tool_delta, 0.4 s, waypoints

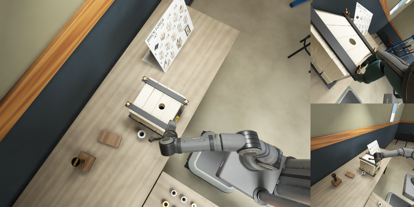R 78 1007 149, 0 100 0, 35 0 94, 11, tips 13 22 104, 13 56 105, 6 37 62. Base. Camera 1243, 0 96 27, 100 0 0

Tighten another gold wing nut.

R498500494500500468499t500500500i500499500m499501500 B500500500
